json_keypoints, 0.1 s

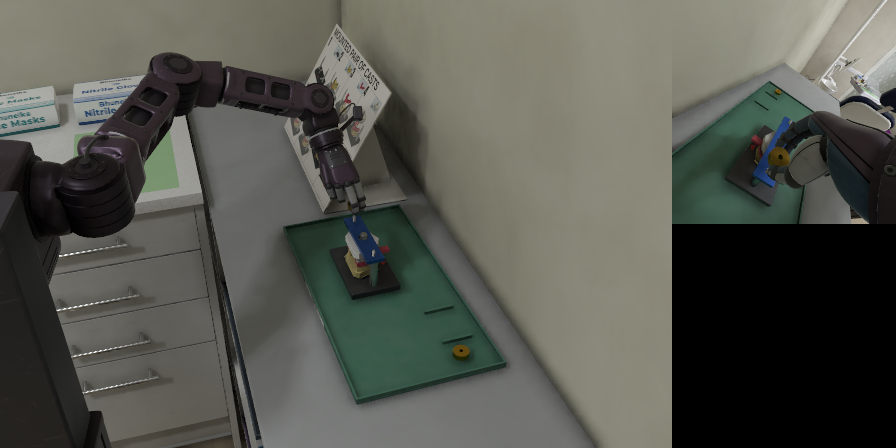R 345 -553 132, 3 -19 -98, -98 -19 1, 21, tips 13 23 104, 20 57 105, 5 57 105, -9 35 47, -18 35 43. Base. Camera -825 -430 903, 82 -6 -57, -9 -100 -3
{"arm": {"points": [341.6, -530.3, 249.5, 365.1, -548.8, 131.5, 324.5, -556.8, 131.9], "thumb": [12.8, 22.6, 104.5], "index": [19.7, 56.6, 105.0], "middle": [5.5, 56.5, 105.2], "ring": [-8.8, 35.2, 47.4], "little": [-18.2, 35.0, 42.6]}, "base": [0.0, 0.0, 0.000]}

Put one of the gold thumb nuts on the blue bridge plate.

{"arm": {"points": [346.3, -527.4, 244.6, 362.6, -546.8, 126.6, 336.7, -551.9, 126.8], "thumb": [13.6, 35.1, 101.2], "index": [18.9, 50.8, 103.5], "middle": [5.4, 51.1, 103.4], "ring": [-9.0, 35.4, 47.3], "little": [-17.9, 35.0, 42.4]}, "base": [0.0, -0.2, 0.000]}
